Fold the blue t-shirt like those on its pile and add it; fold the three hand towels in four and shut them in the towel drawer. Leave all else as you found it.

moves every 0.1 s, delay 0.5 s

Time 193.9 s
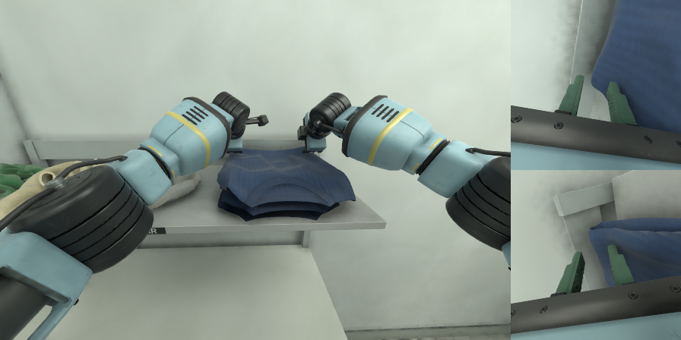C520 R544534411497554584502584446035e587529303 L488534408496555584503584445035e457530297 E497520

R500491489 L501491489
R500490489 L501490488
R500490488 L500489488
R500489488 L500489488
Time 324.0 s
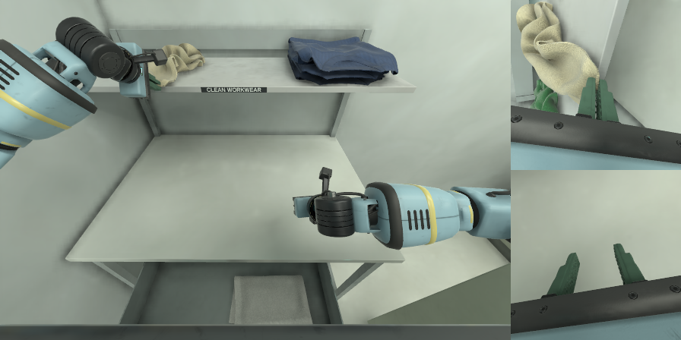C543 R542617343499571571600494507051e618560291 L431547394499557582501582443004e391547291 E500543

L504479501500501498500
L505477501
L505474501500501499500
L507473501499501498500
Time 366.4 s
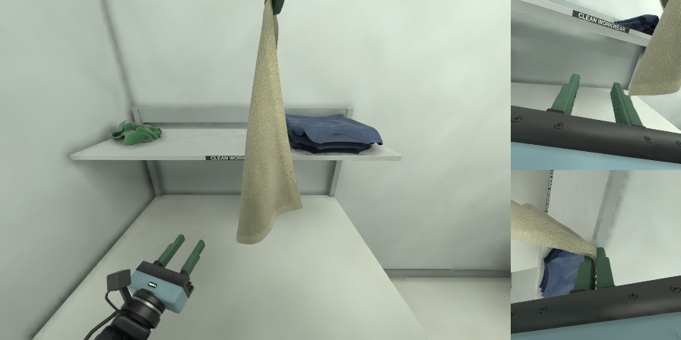C526 R510471353477556580450423540004e574492281 L467585332530488594595501469046e408628227 E500526

R501500501505495489500
R501500502505496488500e502497496
R501499502505496488500
R500499501505495489500
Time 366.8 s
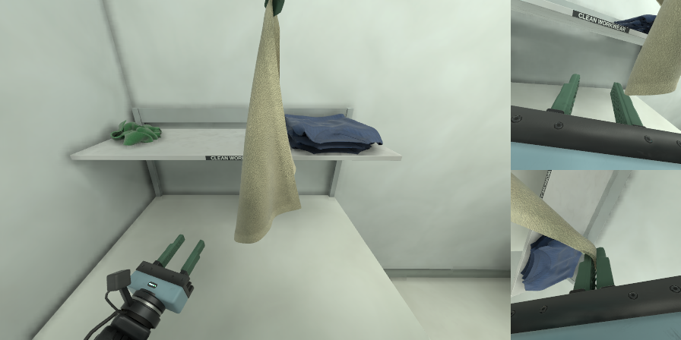C526 R510471354481553582434431530004e574491281 L467585332530488594595501469046e409628227 E500526

R500499501505495489500
R500500502505495489500
R500500501504495489500
R500500501504496489500
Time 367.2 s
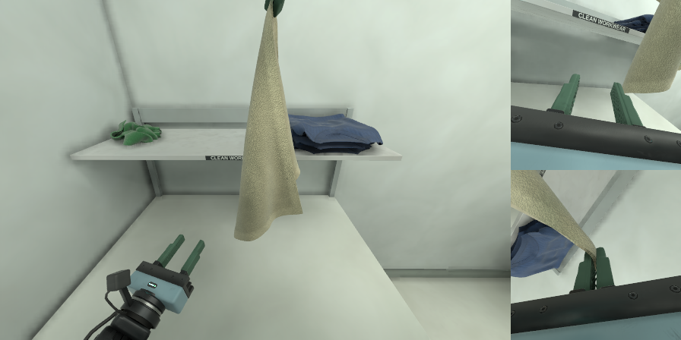C526 R510471354484550585421442519004e574491280 L467585332530488594595501469046e408628227 E500526

R500499501505496490500
R500499501504496491500
R500500501504496491500
R500499501504496491500
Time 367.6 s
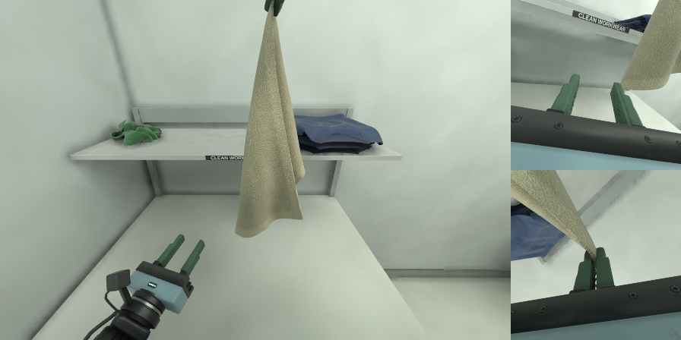C526 R510471355486546588411456509004e575491279 L467585332530488594595501469046e408628227 E500526

R500500501503497491500
R500500501503497492500
R499500501504497493500
R500499501503497493500
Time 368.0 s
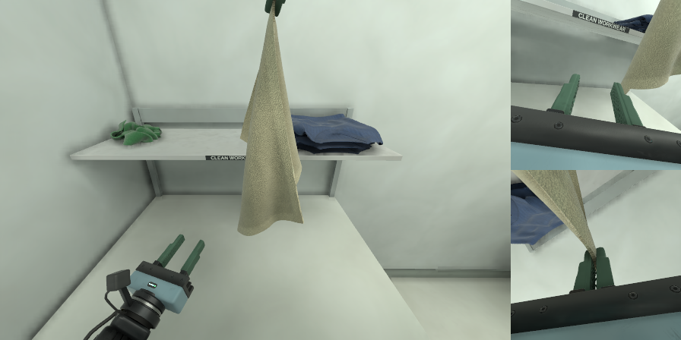C526 R510471355487542590404471499004e577491279 L467585332530488594595501469046e408628227 E500526

R500499501503497493500
R500500500503497494500
R500500500502498495500
R500500501502498495500
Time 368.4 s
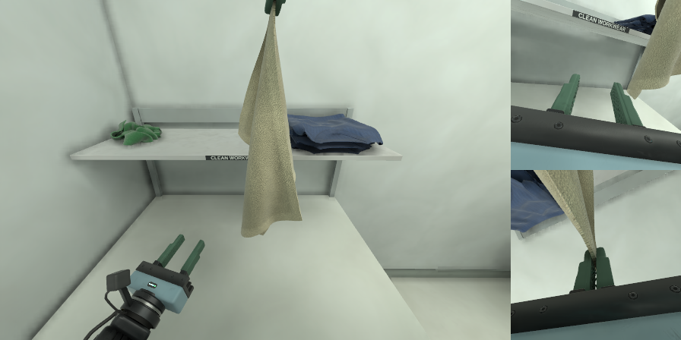C526 R510471356487538591402484493004e578491279 L467585332530488594595501469046e408628227 E500526

R499500500502498496500
R500500500501498497500
R500499500501499497500
R500499501501499498500
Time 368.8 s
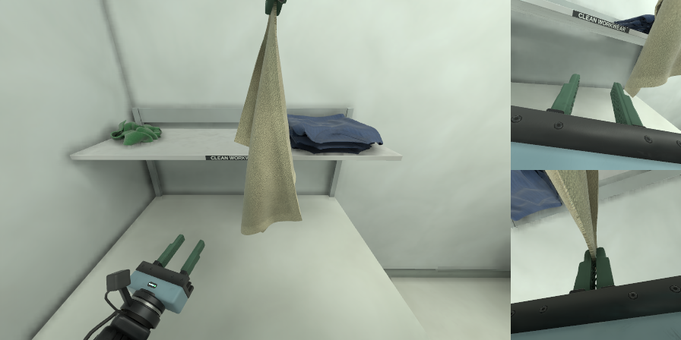C526 R510471356487536592401493489004e579491279 L467585332530488594595501469046e408628227 E500526

hold
hold
hold
hold
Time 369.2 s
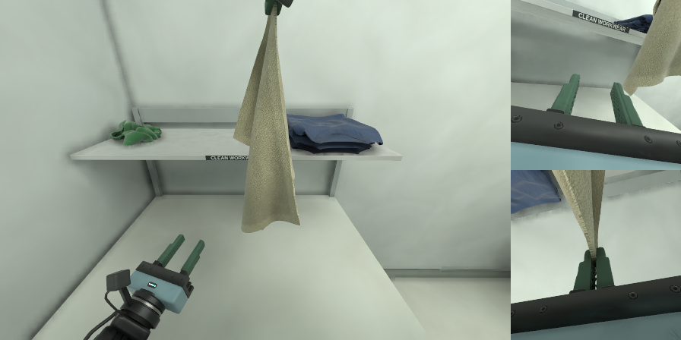C526 R510471356486535593401499486004e579491279 L467585332530488594595501469046e408628227 E500526

hold
hold
hold
hold
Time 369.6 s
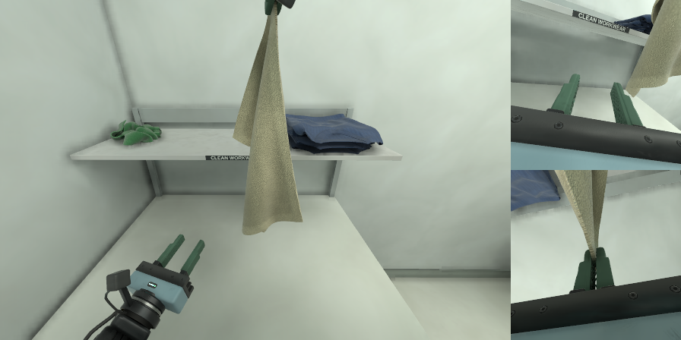C526 R510471356486534593401500485004e580491280 L467585332530488594595501469046e408628227 E500526

hold
R500500500500500499500
hold
hold
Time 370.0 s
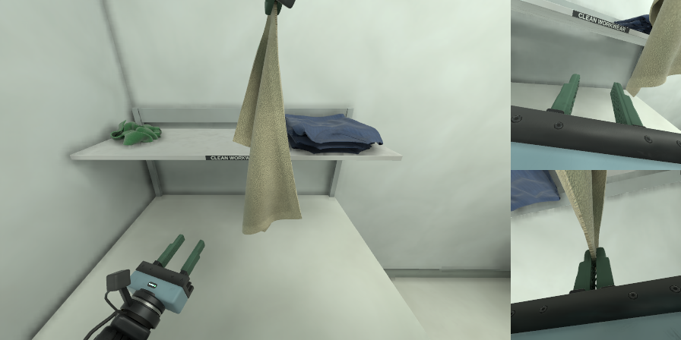C526 R510471356486534593401500485004e580491280 L467585332530488594595501469046e408628227 E500526

hold
hold
hold
hold
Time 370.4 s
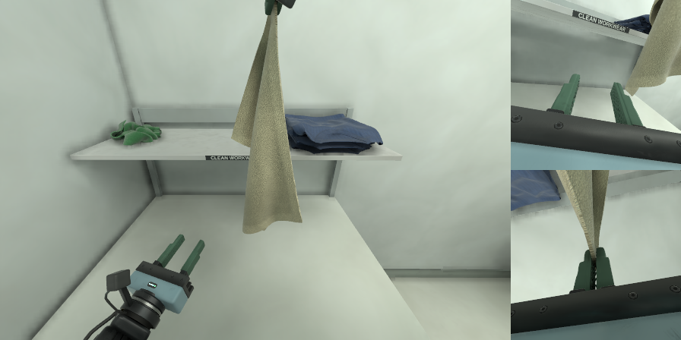C526 R510471357486534593401501485004e579491280 L467585332530488594595501469046e408628227 E500526

hold
hold
hold
hold
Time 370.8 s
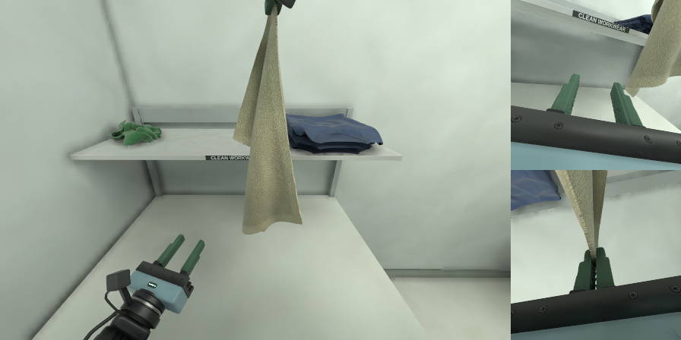C526 R510471357486534593401501485004e579491279 L467585332530488594595501469046e408628227 E500526

hold
hold
hold
hold
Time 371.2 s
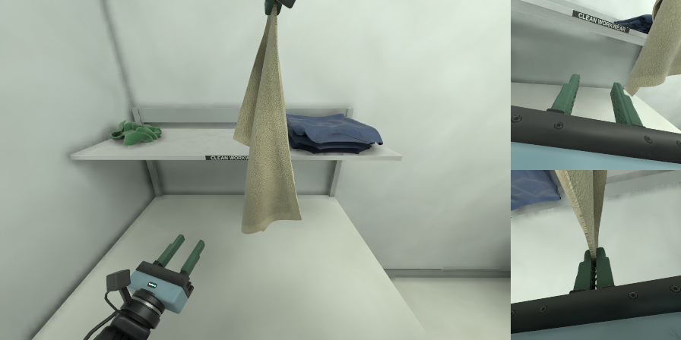C526 R510471357486534593401501485004e579491279 L467585332530488594595501469046e408628227 E500526

hold
hold
hold
hold
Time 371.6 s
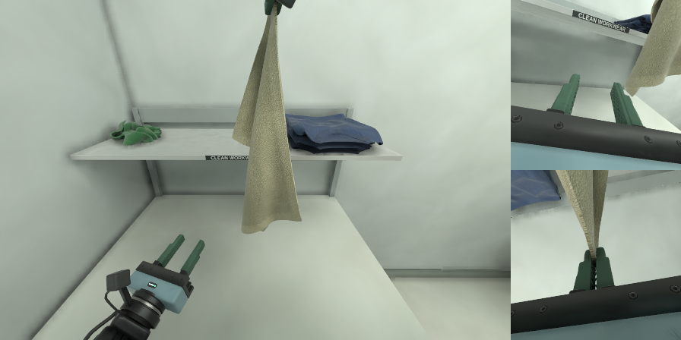C526 R510471357486534593401501485004e579491280 L467585332530488594595501469046e408628227 E500526

hold
hold
hold
hold
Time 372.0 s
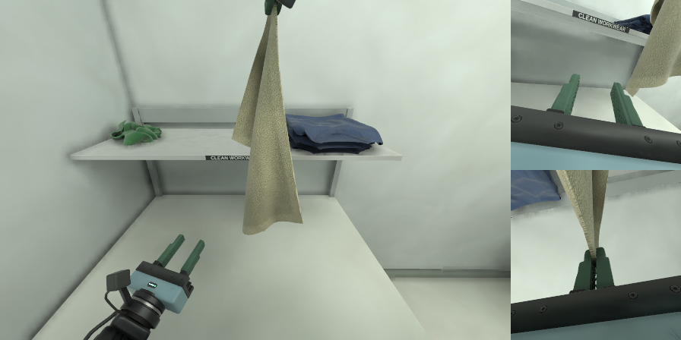C526 R510471357486534593401501485004e579491280 L467585332530488594595501469046e408628227 E500526

hold
hold
hold
hold
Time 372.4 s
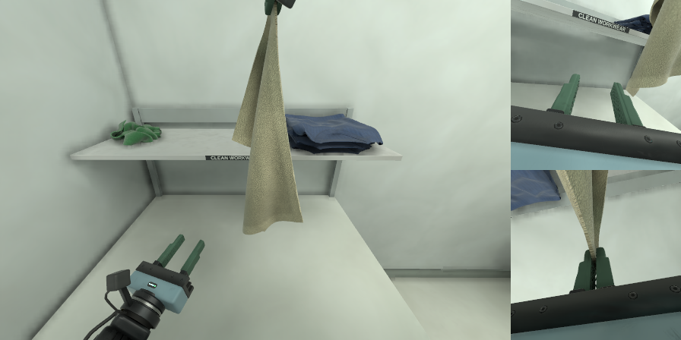C526 R510471357486534593401501485004e579491280 L467585332530488594595501469046e408628227 E500526

hold
hold
hold
hold
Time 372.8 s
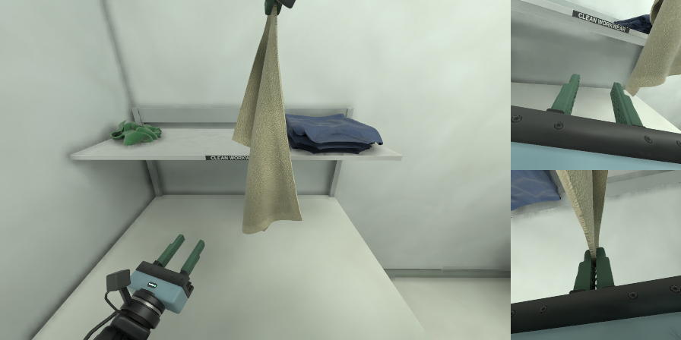C526 R510471357486534593401501485004e579491280 L467585332530488594595501469046e408628227 E500526

hold
hold
hold
hold
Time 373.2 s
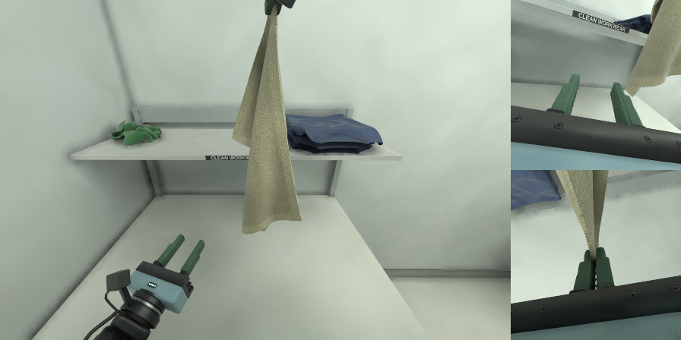C526 R510471357486534593401501485004e579491280 L467585332530488594595501469046e408628227 E500526

hold
hold
R501500500500501500500 L502500500
R501500500500502500500 L504500500
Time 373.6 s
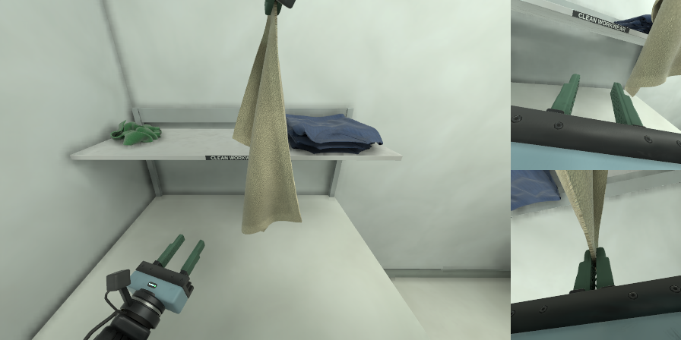C526 R510471357486534593401501485004e579491280 L467585332530488594595501469046e408628227 E500526

R501501501500503500500 L506499499
R501501501500503500500 L507499499
R501502502500504500500 L509499498500501499500
R502502502499505500500 L511499498500501500503
R502502502499505500500 L512499498
R503501502500506501500e493495496 L513499498
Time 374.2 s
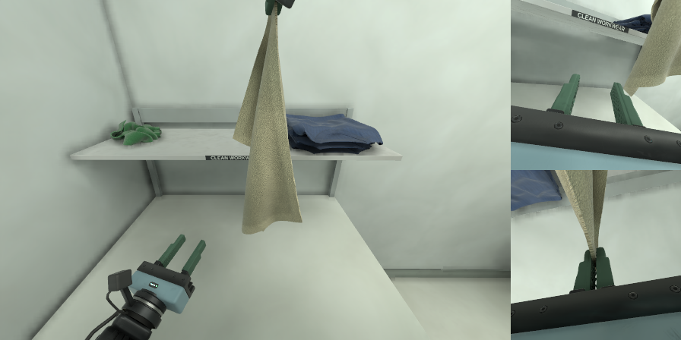C526 R510471357488534593401501487004e579491279 L468585332530488594595501469046e409628227 E500526

R503502502500507501500 L514500498499501499500
R503502502499507500500 L515499498
R503503503499507500500 L516499497500501500500
R503503504499508500500 L517499497500501500503
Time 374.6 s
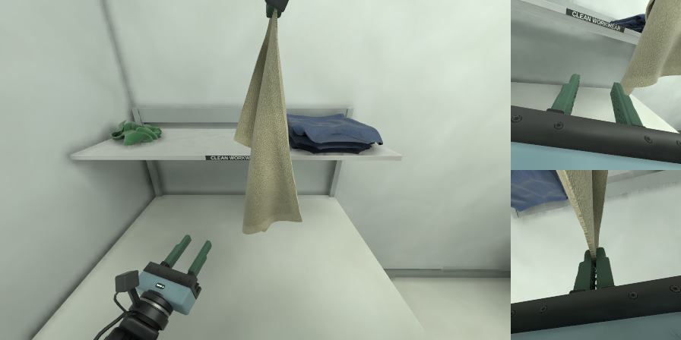C526 R510472357493535593400500493004e577491279 L472584331531488594595500469049e413629228 E500526

R503503503499509500500 L519498497500501500500
R503503503499509500500 L519498497
R504503503499508501500 L519499497
R504503503499508501500 L519499497500501500500
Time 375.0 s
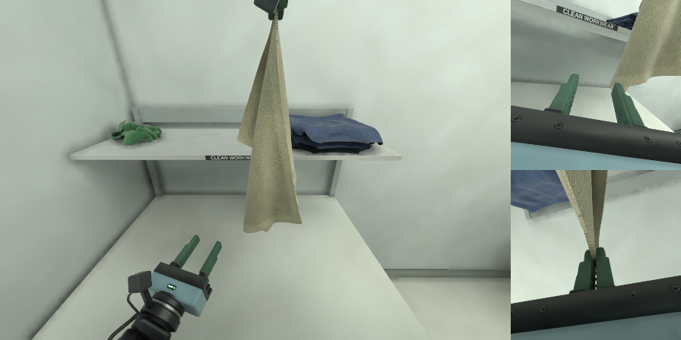C526 R512472358504536593400500504004e572489278 L479584330532488594595500468049e420632229 E500526

R504503503499509500500 L519498497
R503503503499509500500 L519499497500501500504
R503502503499509500500 L519499497e514501503
R504503503499509500500 L519498497500501500500e514500503
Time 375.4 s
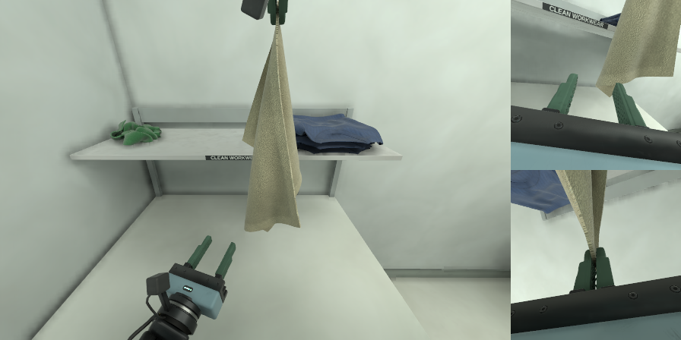C526 R513474360516537591401500517004e566489278 L487583329533488594594500467052e428633230 E500526

R503503502500508500500 L518498497e515501502
R503503502500508500500 L518499497500501500500e515501501
R503502502499508500500 L517499497
R503502502499507500500 L516498498500501500503
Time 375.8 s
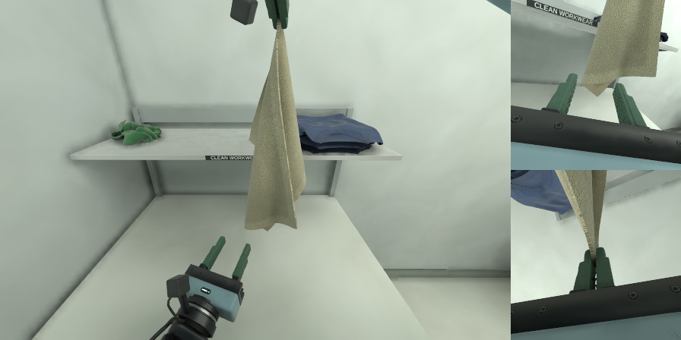C526 R515475361526539588404499528004e561489278 L495583328534488593594500466056e434634231 E500526

R502502502499507500500 L515499498
R502502502500506501500 L514499498
R501501500500503500500 L512499497500501500500
R501500500500501500500 L511500498
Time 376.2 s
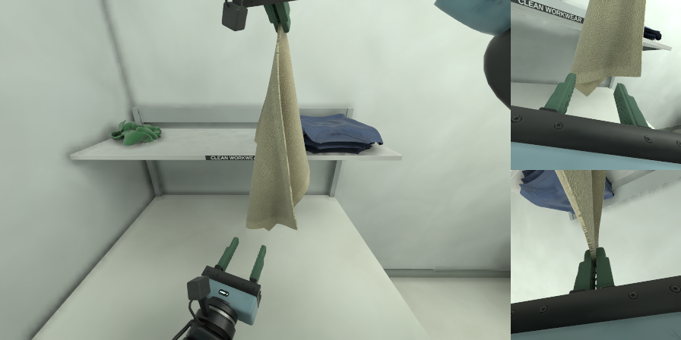C526 R516476362538540583409500542004e551491278 L504582326535488593594500465056e442634231 E500526

L509500499e504499503
R500500500 L508499499e501499505
L506499499e501499504
L504500499
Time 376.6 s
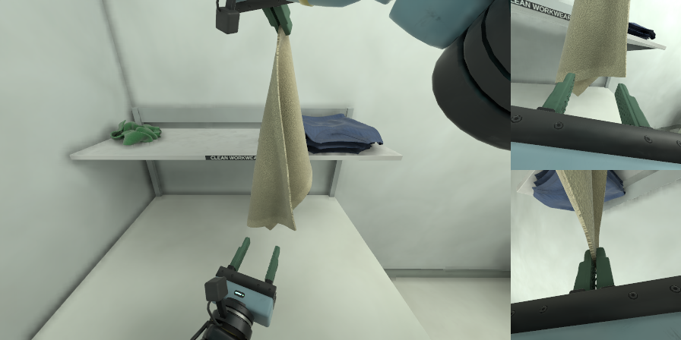C526 R517477363545541579413499550004e546493278 L510581326535488593593500464059e447634231 E500526

L502501499
hold
L500500500
hold
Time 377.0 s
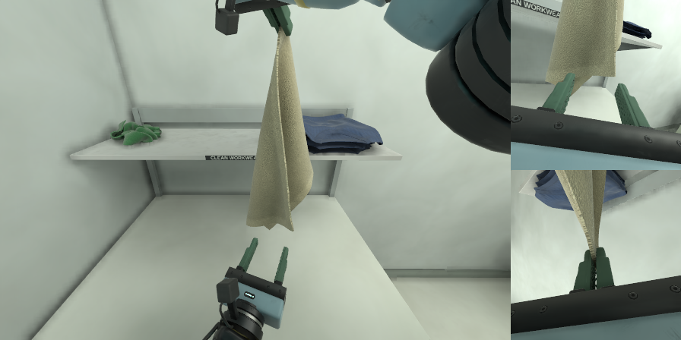C526 R517477363546541579414499550004e546493278 L514581325536488592593500463059e449634233 E500526

hold
hold
hold
hold
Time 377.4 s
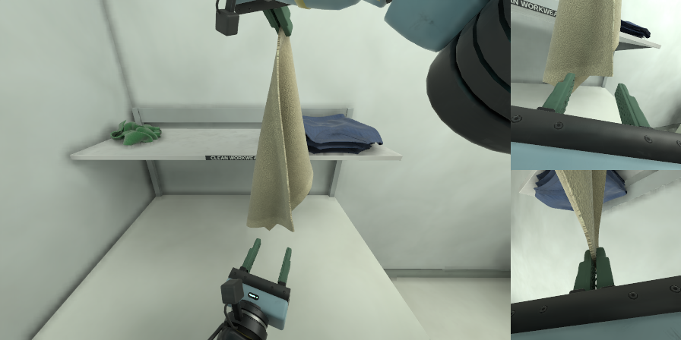C526 R517477363546541579414499550004e546493278 L515581325536488592593500463059e449634233 E500526

hold
hold
hold
hold
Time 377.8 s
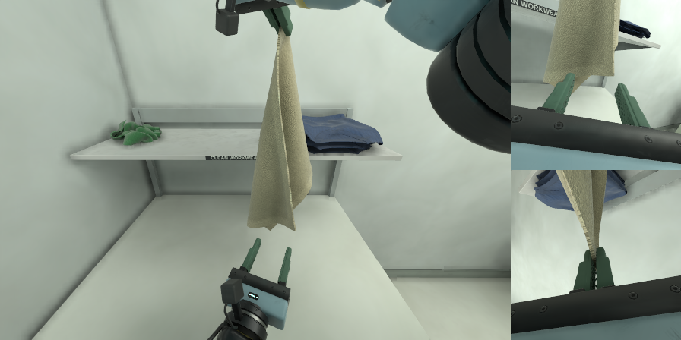C526 R517477363546541579414499550004e546493278 L515581325536488592593500463059e449634233 E500526

hold
hold
hold
hold
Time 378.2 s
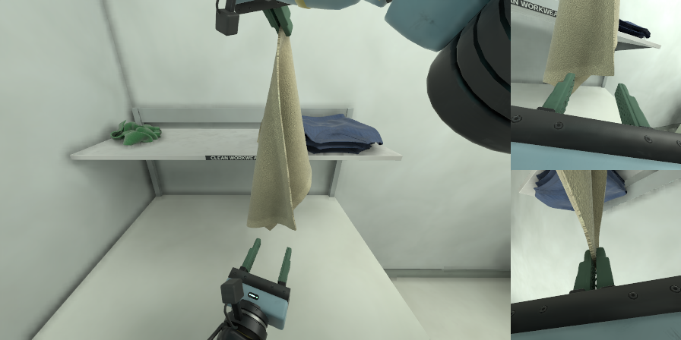C526 R518477363546541579414499550004e546493278 L515581325536488592593500463059e449634233 E500526

hold
hold
hold
hold
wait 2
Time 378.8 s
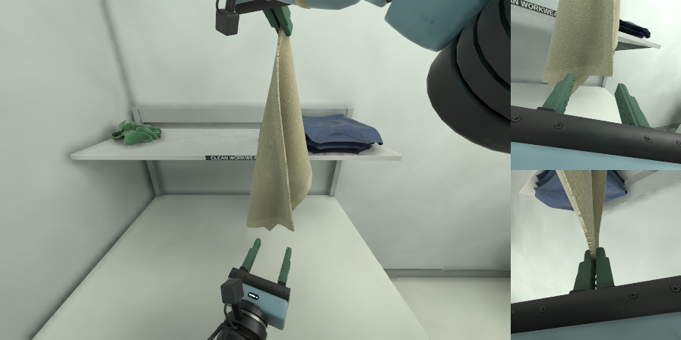C526 R518477363546541579414499550004e546493278 L515581325536488592593500463059e449634233 E500526

hold
hold
hold
L503499501499499500500e503499504
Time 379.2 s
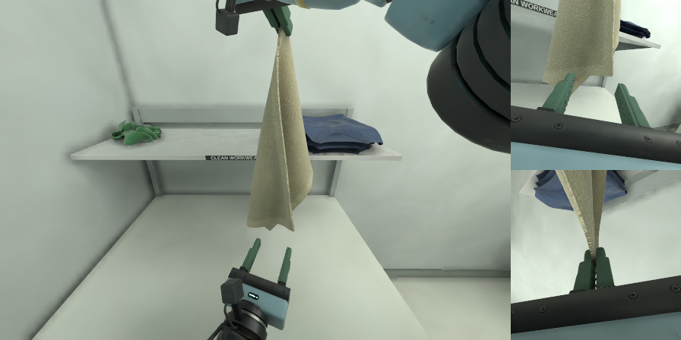C526 R518477363546541579414499550004e546493278 L515581325536488592593500463059e449634233 E500526

L506497502e506498508
L510495504498497500500e509497513
L511495505498496500500e509496518
L507497503e498496521
L502500501499499500500e487497523
Le482495525
Le481493526
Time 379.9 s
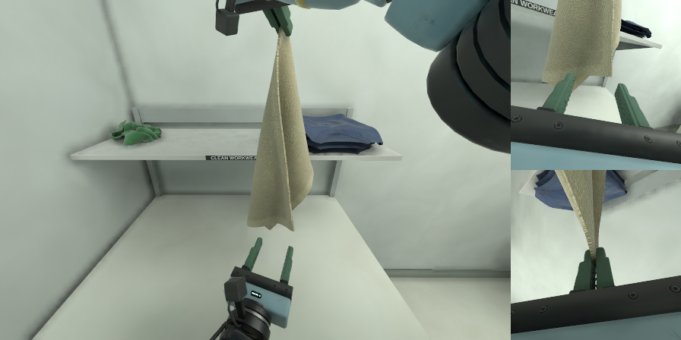C526 R517477363546541579414499550004e546493278 L517580325535489593594500465059e452633236 E500526

L502499501e487493524
L507497505498497501500e507494516
L512495509497494501500e525494510
L513494511497493501500
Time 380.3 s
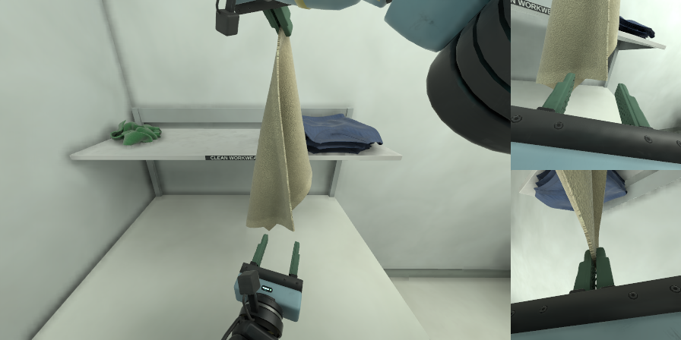C526 R518477363546541579414499550004e546493278 L519579326532491594595499468059e448631246 E500526

L511497512496493501500
L507499514497495501500
L505500515498496501500
L503500516498497500500
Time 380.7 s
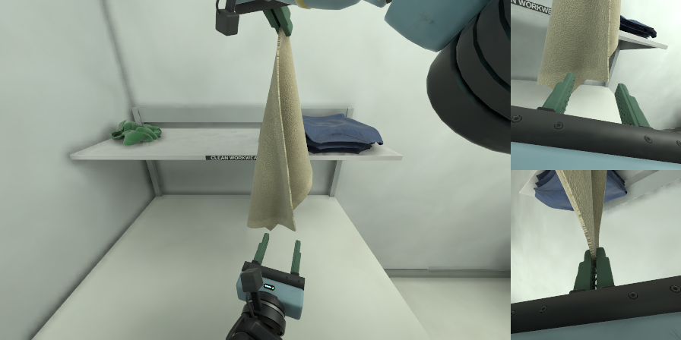C526 R517478363546541579414500550004e546493278 L521579327530492595595499470059e447629252 E500526

L503500517498498500500
L502500516499498500500
L500500513
L499500510
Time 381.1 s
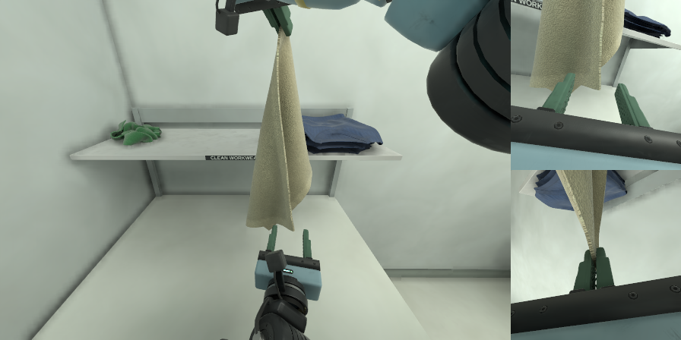C526 R518477363546541579414499550004e546493278 L525577333520497598598499480059e458626256 E500526

L500500508499499500500
L500500504
hold
hold
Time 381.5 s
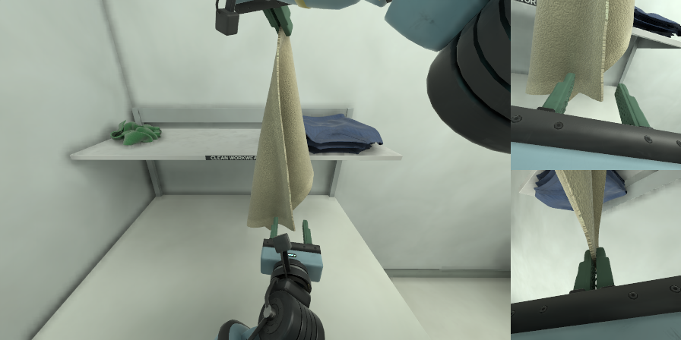C526 R517477363546541579414499550004e546493278 L526577341516499599599499484059e462623259 E500526

hold
hold
hold
hold
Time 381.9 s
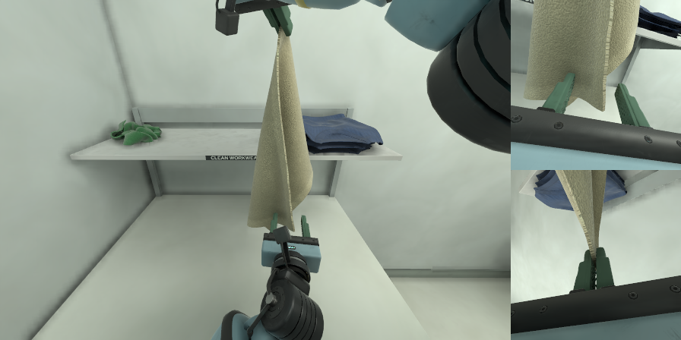C526 R518477363546541579414499550004e546493278 L526577344515500599599499485059e463622260 E500526

hold
L500500500500500500481
hold
hold
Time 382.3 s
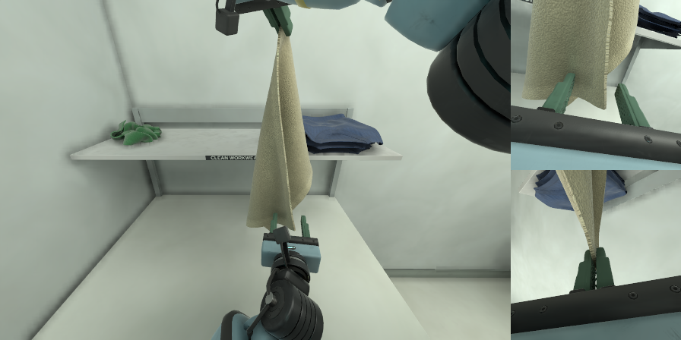C526 R518477363546541579414499550004e546493278 L526577344515500599599499485059e463622260 E500526

hold
L500500500500500500485
hold
L500500500500500500484
hold
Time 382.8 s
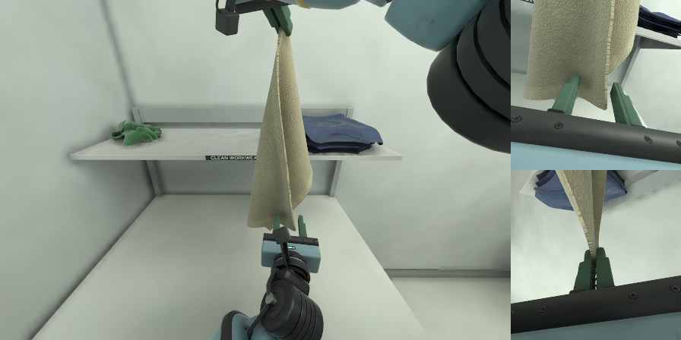C526 R518477363546541579414499550004e546493278 L526577344515500599599499485040e463623260 E500526

hold
hold
L500500500500500500490
hold
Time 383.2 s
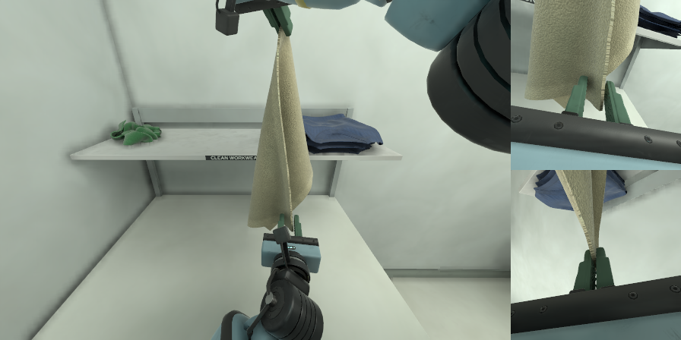C526 R518477363546541579414499550004e546493278 L526577344515500599599499485011e463623260 E500526

hold
hold
hold
hold
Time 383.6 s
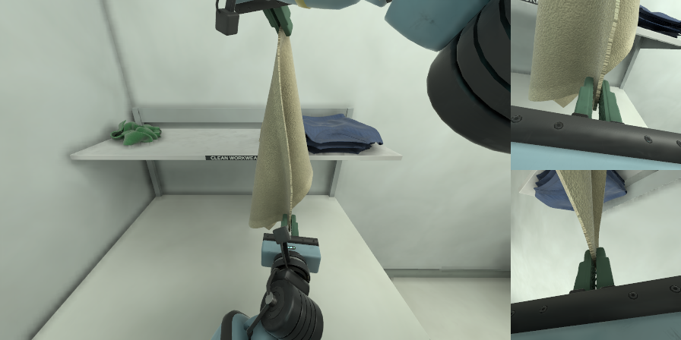C526 R517477363546541579414499550004e546493278 L526577344515500599599499485003e463623260 E500526

hold
hold
hold
hold
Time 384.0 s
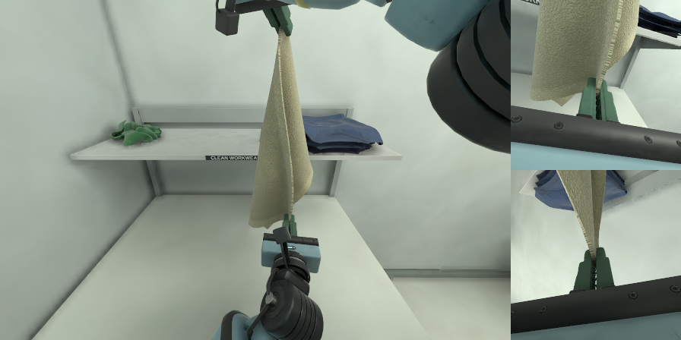C526 R517477363546541579414499550004e546493278 L526577344515500599599499485003e463623260 E500526

hold
hold
hold
hold
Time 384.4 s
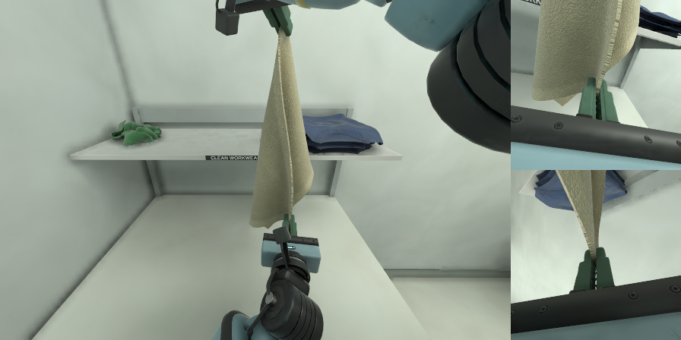C526 R518477363546541579414499550004e546493278 L526577344515500599599499485003e463623260 E500526

hold
hold
hold
hold
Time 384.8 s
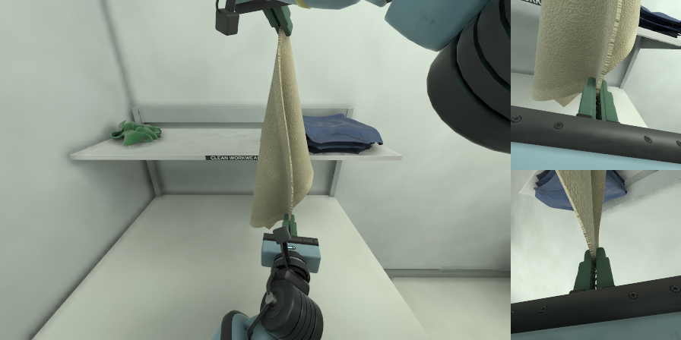C526 R518477363546541579414499550004e546493278 L526577344515500599599499485003e463623260 E500526

hold
hold
hold
R501501500 L498500498500501501500
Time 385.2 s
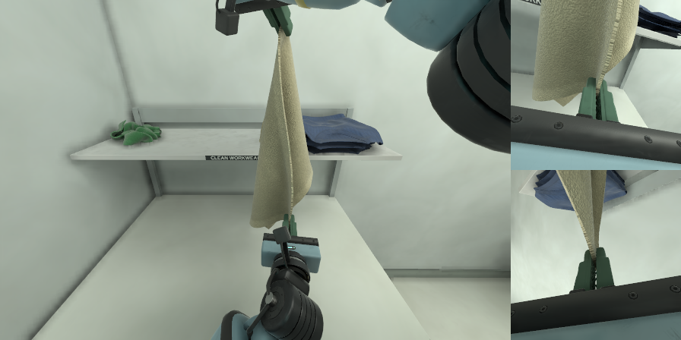C526 R518477363546541579414499550004e546493278 L526577344515500599599499485003e463623260 E500526

R502502501499500501500 L495501497e492501502
R503503501499499502500 L493502496499501502500
R504504501499498502500 L492502496499501503500
R506505502499498502500 L490503495498501503500
R506505502498498503500 L488504494498501503500
R505507502498497504500 L486504493498502503500
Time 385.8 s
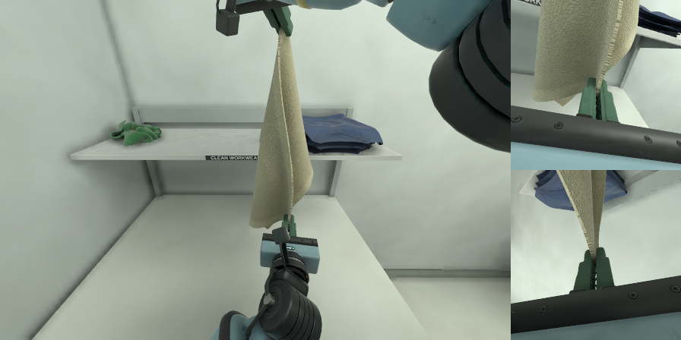C526 R518478364545542579414499550004e546493278 L525578343516501599599500484003e461623261 E500526

R506508503498497504500 L485503493498502504500
R508509503498496504500 L484504493498502504500
R509510502498496504500 L483505493497502505500
R509511502498496504500 L482505493497502505500
